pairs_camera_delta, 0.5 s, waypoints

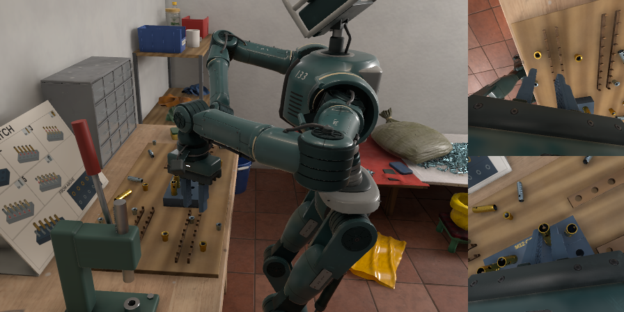R -166 12 1170, -61 61 50, 31 -39 86, 16. L -88 107 861, -2 90 43, -87 -22 43, 32. Base. Camera 598, 3 -91 -42

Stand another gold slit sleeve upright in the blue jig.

R: position x=+12 y=+10 z=+0 rotation rx=+5.2 ry=-6.2 rz=+14.4 grip=-16 | L: position x=+0 y=+0 z=+0 | base forward=+0 left=+0 turn_left=+0.0
